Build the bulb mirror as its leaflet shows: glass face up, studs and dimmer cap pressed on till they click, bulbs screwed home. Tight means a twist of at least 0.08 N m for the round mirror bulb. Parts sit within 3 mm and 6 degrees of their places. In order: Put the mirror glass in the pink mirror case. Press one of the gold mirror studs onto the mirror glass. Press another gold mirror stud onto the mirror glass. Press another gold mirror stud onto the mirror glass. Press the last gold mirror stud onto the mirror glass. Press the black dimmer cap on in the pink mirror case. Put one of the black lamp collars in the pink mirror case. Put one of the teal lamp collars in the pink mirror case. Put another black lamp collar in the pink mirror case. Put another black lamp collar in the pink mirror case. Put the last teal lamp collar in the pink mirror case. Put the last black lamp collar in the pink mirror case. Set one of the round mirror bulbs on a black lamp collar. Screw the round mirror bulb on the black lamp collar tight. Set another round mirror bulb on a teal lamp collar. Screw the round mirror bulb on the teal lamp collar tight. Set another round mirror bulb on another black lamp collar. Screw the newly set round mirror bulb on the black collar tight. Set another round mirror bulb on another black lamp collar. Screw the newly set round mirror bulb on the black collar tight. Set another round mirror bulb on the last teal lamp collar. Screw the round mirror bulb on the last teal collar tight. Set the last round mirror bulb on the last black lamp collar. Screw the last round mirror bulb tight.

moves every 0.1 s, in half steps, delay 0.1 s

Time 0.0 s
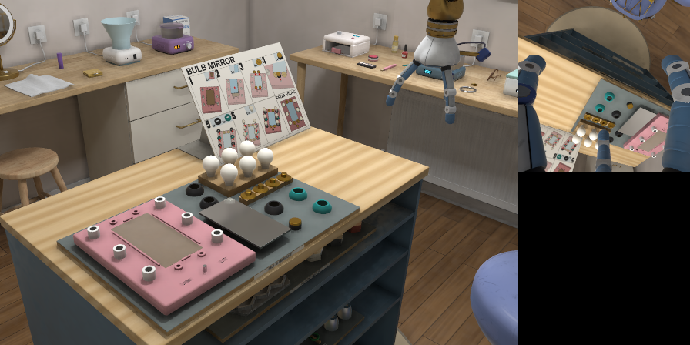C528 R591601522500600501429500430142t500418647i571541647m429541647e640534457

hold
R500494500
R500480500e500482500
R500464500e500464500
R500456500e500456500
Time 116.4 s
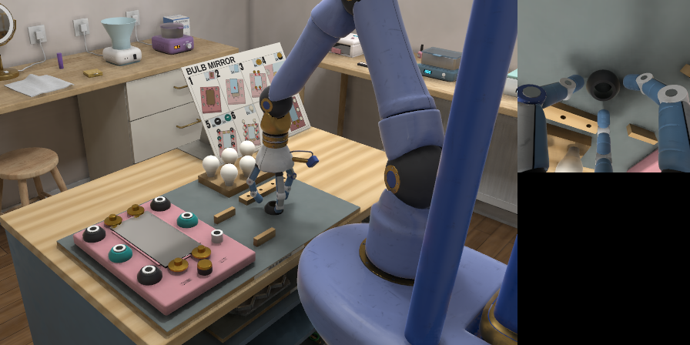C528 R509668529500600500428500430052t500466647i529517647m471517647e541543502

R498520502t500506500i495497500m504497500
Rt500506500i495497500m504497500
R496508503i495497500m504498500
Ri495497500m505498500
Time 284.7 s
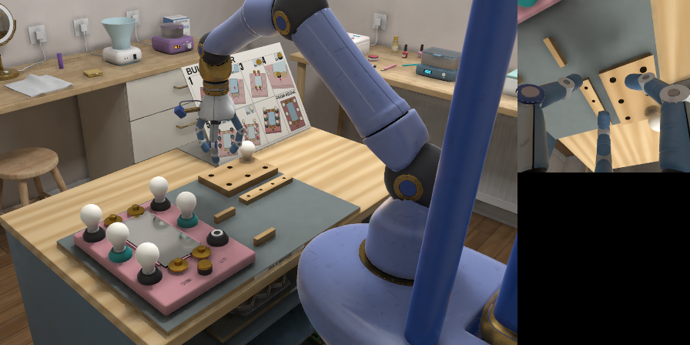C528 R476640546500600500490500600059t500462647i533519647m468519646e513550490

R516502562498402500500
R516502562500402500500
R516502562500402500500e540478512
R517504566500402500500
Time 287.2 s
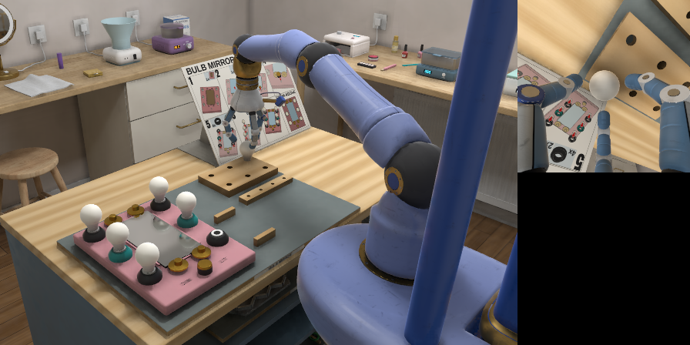C528 R491651589500600501437501422059t500462647i533519647m468519646e526583522

R487530520t500505500i496497500m504498500
R487524522
R489510522t500505500i496497500m504498500
R489500522t500505500i496498500m503498500
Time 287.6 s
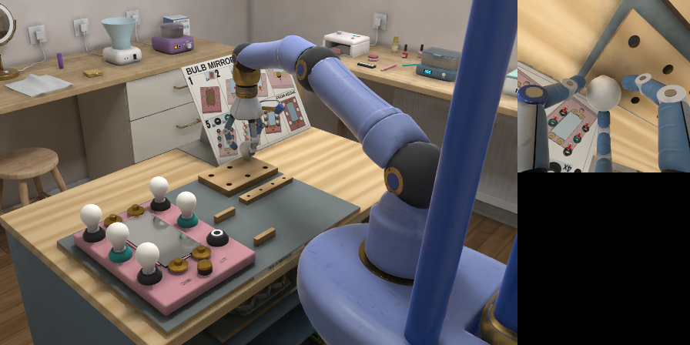C528 R491657588500600500437500422051t500467647i529516647m471517646e526585522

Rt500505500i496498500m503498500
Rt500505500i496498500m503498500
Rt500505500i496498500m503498500
Rt500501500i499500500m503498500
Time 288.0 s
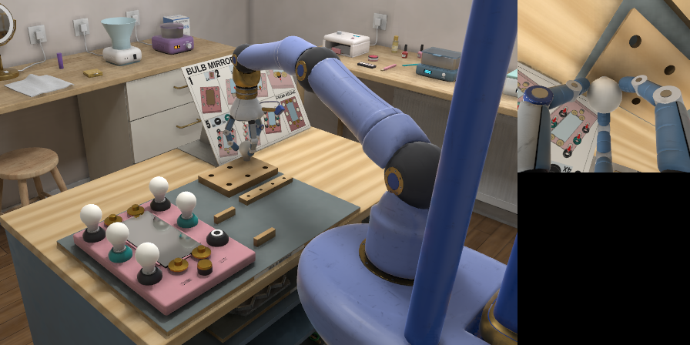C528 R491658588500600501437501423041t500473647i525515647m474515646e526585522

R489494522t500499500m501499501
R489486522t500504499i495497498m503498499
R489478522t500508497i490494496m507496497
R491466522i491495497
R491458520i492495497m507496497
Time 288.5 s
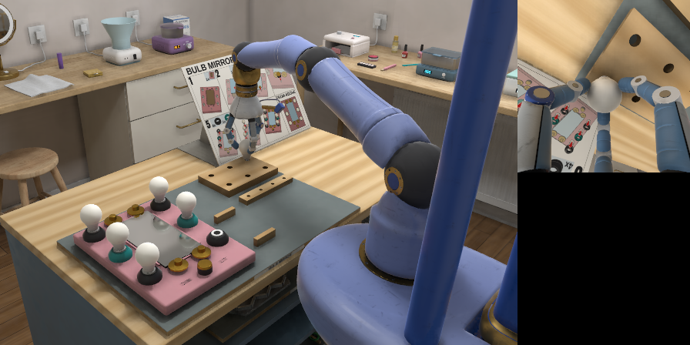C528 R491656589500600501437501423040t500473647i524514646m475514646e526585522

R489452510500494500500t500506498
R489450492498486500500
R487458458498474500500t500507498i491494497m508495497
R486468425498462498500i490493496m509495496
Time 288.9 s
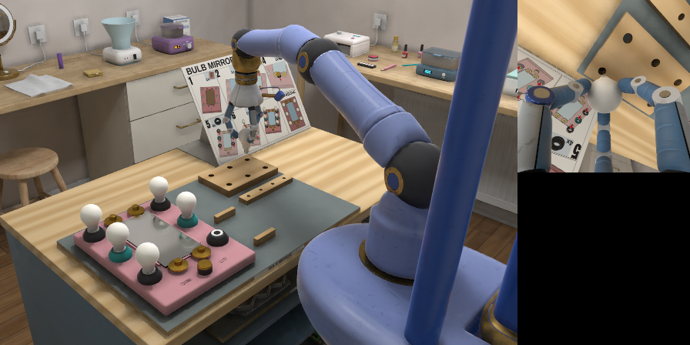C528 R490645585500600501443500418039t500474646i524515646m475514646e527573519

R485478407498454498500i491494497m508496497
R482490404498450498500t500508497i490494496m509495497
R485496405498448498500t500509497i489494496m510495497
R485500409496446501500
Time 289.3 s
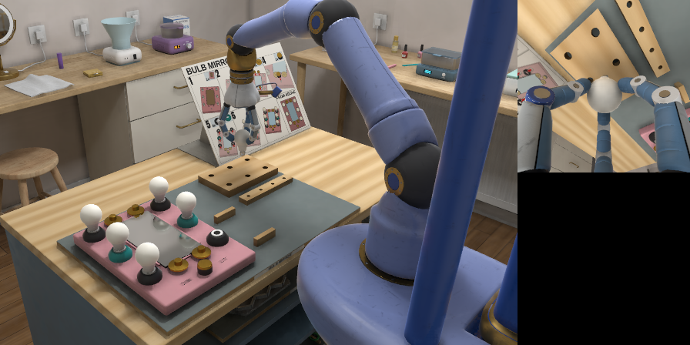C528 R488641567500600501470501405039t500474647i524514646m476514646e530557510

R484502413496446501500
R484502415496446499500m510494496
R484500415498446498500
R484500417498448500500
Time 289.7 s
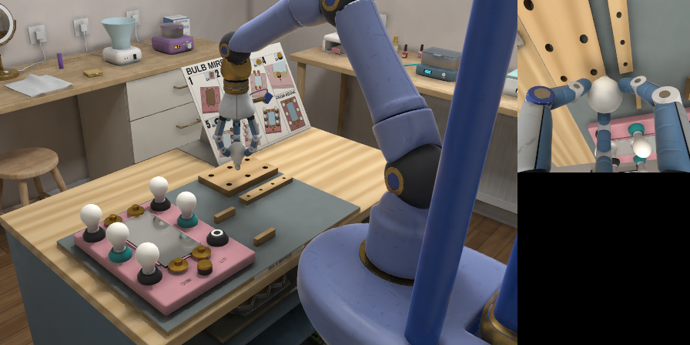C528 R486641546501600500511500401038t500474646i524515646m476514646e534546501

R485502419496448501500
R484502417496446501500
R484500415498446500500
R484500413498448500500
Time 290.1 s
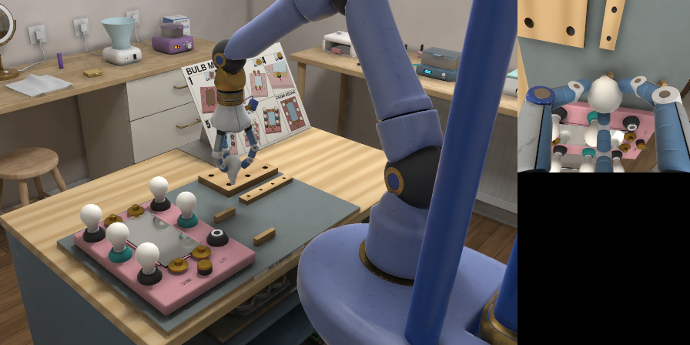C528 R483641525500600500554500416038t500474646i524515646m476514646e536538492

R483502410498448500500
R483502408498448500500
R483502408496450499500
R484504412496456499500
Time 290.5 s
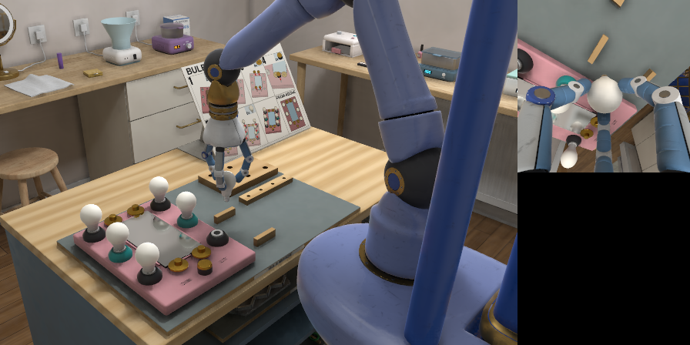C528 R480641504500600501583500444038t500474646i524515646m476514646e537534485

R483508424498466500500
R486510437498474500500
R489516457498482500500t500507497i490494496m508496497
R492520477498490500500t500505498i492495497m507497498
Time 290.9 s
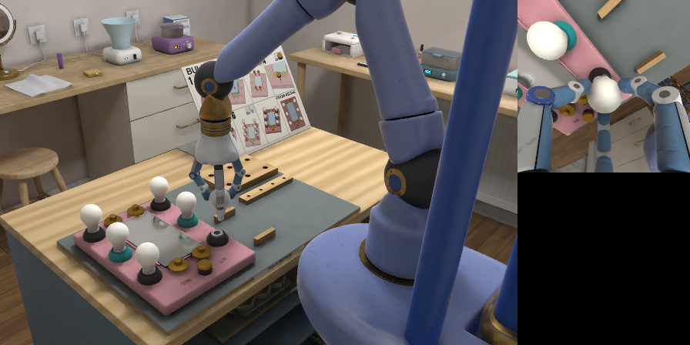C528 R478642489501600501593499464038t500474646i524515646m476514646e536533482

R494512491
hold
R494502501t500506498
R494502501
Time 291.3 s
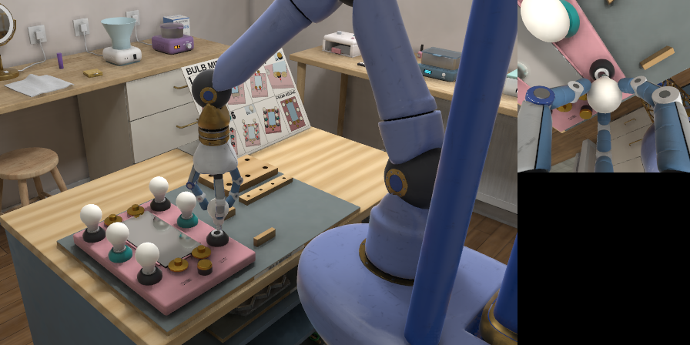C528 R478645486501600500595499468039t500474646i524514646m476514646e535533482

hold
R494504501
R490510502
R490512502
R492510501
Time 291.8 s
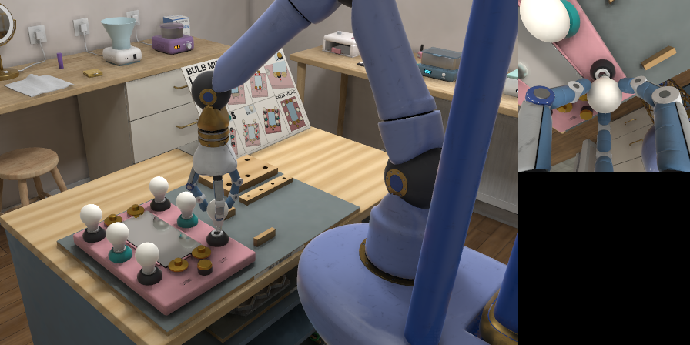C528 R477646486501600500595499468039t500474646i524514646m476514646e533534483

R496510501
R496510501
R494510501
R494510501e528478475
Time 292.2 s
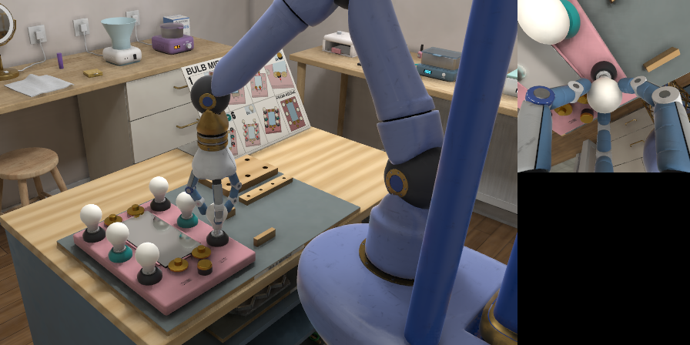C528 R477648486501600500595499468039t500474646i524514646m476514646e533534483

R496508501
R496506501
Rt500507498i490495497
R498504502t500508497i489495496m509495497
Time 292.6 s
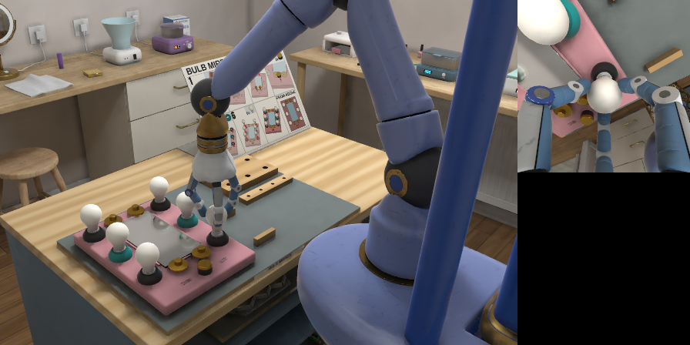C528 R477649485501600500595499468039t500474646i524515646m476514646e532535484

R496504503
Rm510495496
Ri489494496
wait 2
R496506501500548500500t500508497
R498506500500596500500
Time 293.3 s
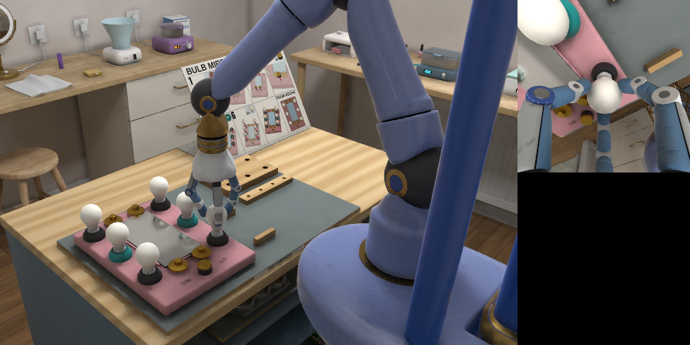C528 R477649486501600500589500455038t500474646i523515646m476514646e532535483

R498504500500612500500
R498506500500614500500
R498506500500614500500
R498504500500614498500
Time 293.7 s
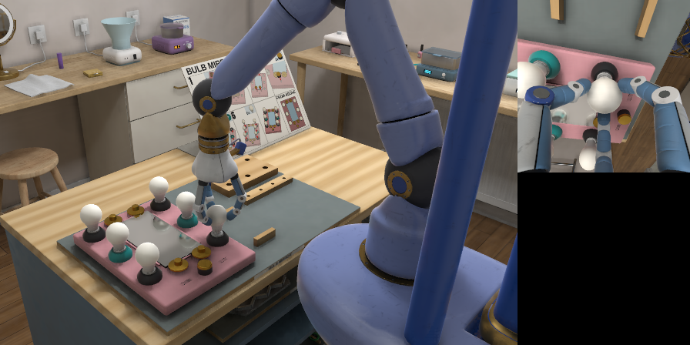C528 R477649486500600500525500403038t500474646i524514646m476514646e530533478

R498506500500614498500
R498506498500614498500
R498504498500614500500
R498506498502614500500
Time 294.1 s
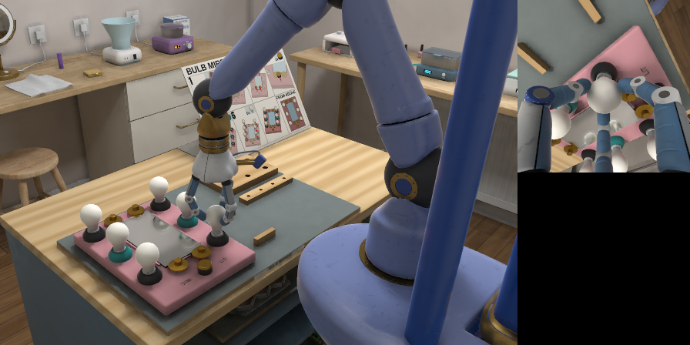C528 R478649485500600500443500418038t500474646i523514646m476514646e528532473

R498506498500614498500
R496504499500614498500
R496506499500616498500
R496506499500616500500
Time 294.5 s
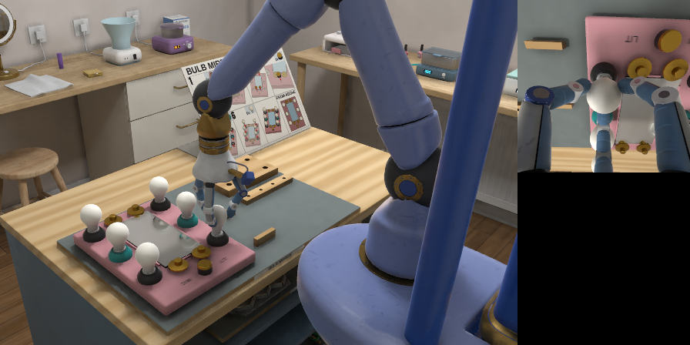C528 R478649485500600500400500490038t500474646i523515646m475514646e526532469

R496504499500614500500m510497497
R496506499500614498500
R494506499500614498500
R494504499502614498500
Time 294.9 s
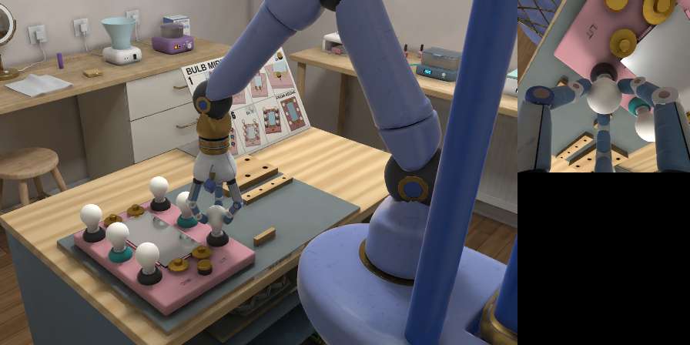C528 R477649485500600500428500569038t500474646i523515646m475514646e524532465

R494506501502614500500
R494506501500614500500i489493496m511495497
R494504501500614500500
R494506503500614498500
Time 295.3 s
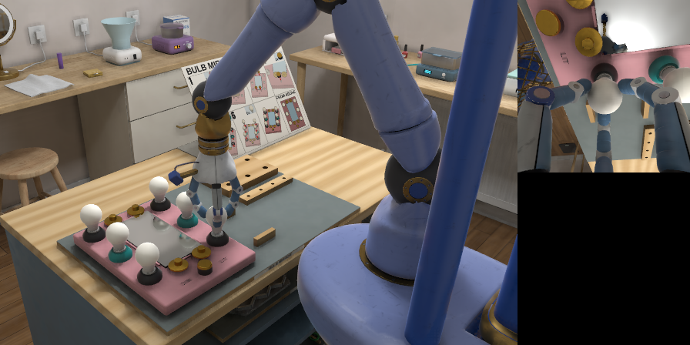C528 R477649485500600500506500600038t500475646i523515646m475515646e522532461

R494506503500614498500
R494506503502614500500
R494506503502614500500
R497506505500614500500
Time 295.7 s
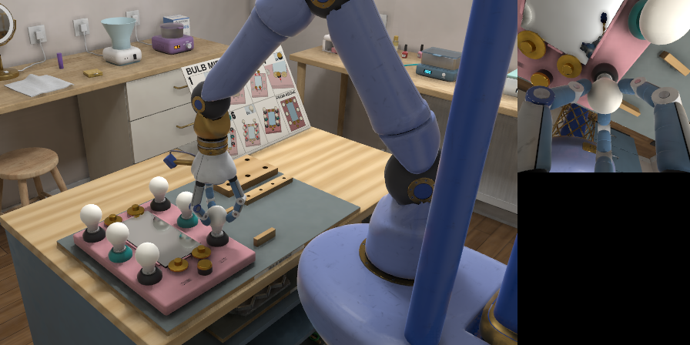C528 R477649485500600500573500569038t500475646i523515646m475515646e520533458

R497506505500614500500
R497506505502614498500
R497506505502614498500
R497506505502606500500
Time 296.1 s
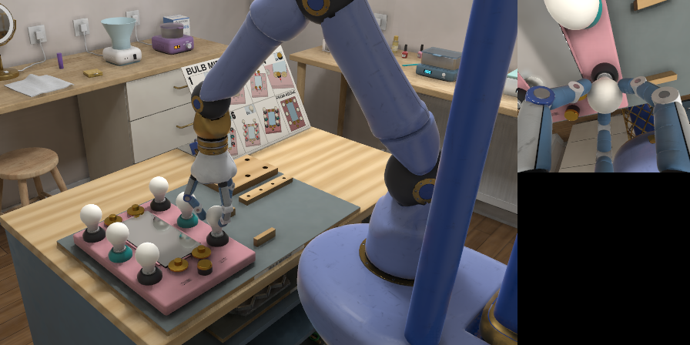C528 R477650485500600500598500479038t500475646i523515646m476515646e517534452

R496504503500566500500
R496504503500524500500
hold
hold
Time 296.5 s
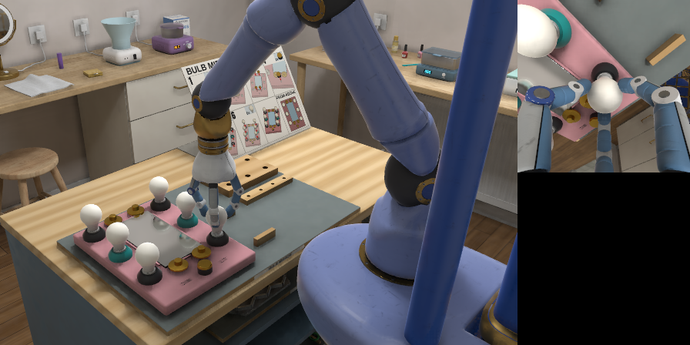C528 R477650485500600500587500452038t500474646i524514647m476515646e516535450

R496506503500504500500t500506498i491495496m508496497e537478476
R496504503500506500500t500502499i497498499m503499499e536480472
Rt500499500i501500500m499500500e539478479
Rt500499500i501501500m498501500
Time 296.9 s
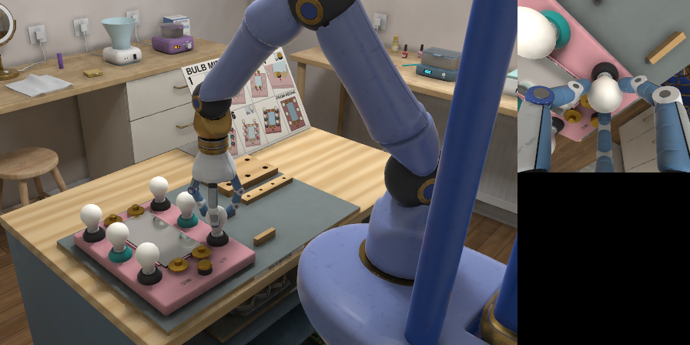C528 R477650485500600499586500449039t500474646i525514646m476515646e516535448

R496504503502488500500t500498500i501501500m498501500
R496504501502468500500t500498500i501502500m498501500
R498504502500434500500t500494500i504503500m495503500
R497504505498406500500t500493500i505502500m496502500
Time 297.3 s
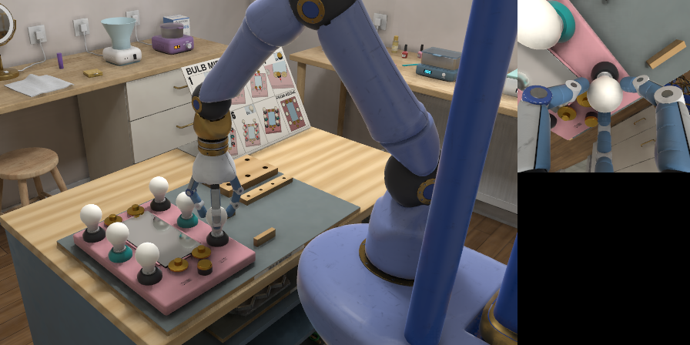C528 R477650485500600500597500474046t500470646i527517647m473516646e517535450

R497502505500392500500
R496502503500388500500i502500500
R496502503500388500500
R497502505500390500500
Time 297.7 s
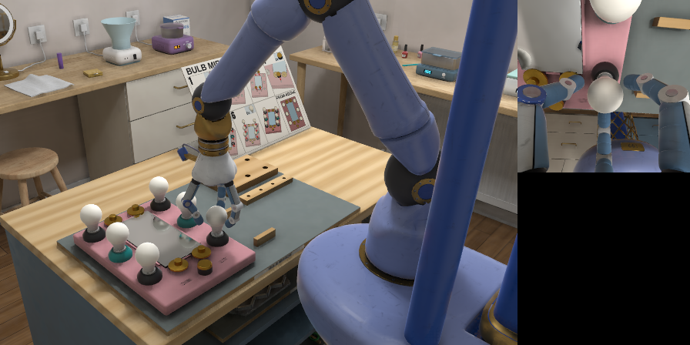C528 R477650485500600500589500546055t500465646i531518647m470518646e519534454

R497502505498390500500t500501500
R496502503498390500500
R497502505500390500500
R497502505500388500500
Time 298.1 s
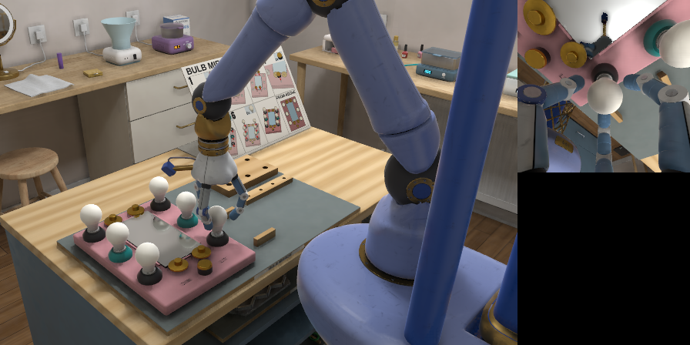C528 R477650485500600500515500599054t500465646i531518647m470518646e521533460

R496502503498388500500
R496502503498390500500
R498502502498390500500
R498504502500390500500
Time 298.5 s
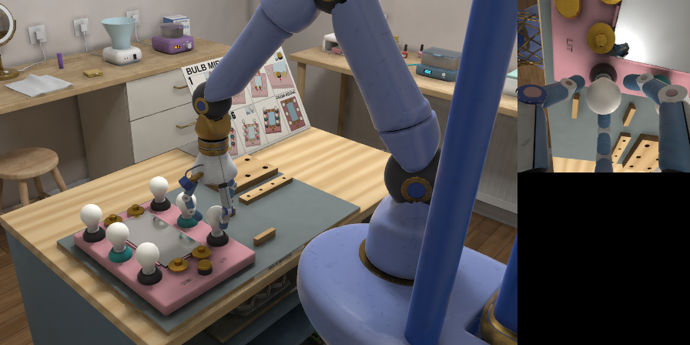C528 R477650485500600500435500576054t500465646i531518647m470518646e524532464

R496504503500390500500
R496502501498390498500
R496502503498388498500
R496502503498388500500
